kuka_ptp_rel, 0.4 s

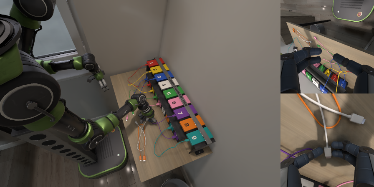R joints -30 0 79 -42 -74 -91, 444 -93 0, 1 -1 -100, -66 75 -1, 19, tips 0 -18 128, 12 18 131, -12 18 131. L joints -5 -47 136 -9 -79 -76, 229 156 150, 24 -52 -82, 0 84 -54, 25, tips 0 22 129, 12 -21 131, -12 -21 131. Torso joints 757. Base. Camera 254 -455 910, 20 54 -82, 94 -33 1

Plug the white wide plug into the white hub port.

R: GRIP(9.0)
R: SET_thumb({thumb_x 0.0, thumb_y 1.4, thumb_z -0.6})
R: SET_index({index_x 0.0, index_y -6.0, index_z -0.5})
R: SET_middle({middle_x 0.0, middle_y -2.8, middle_z -0.4})
L: GRIP(25.3)
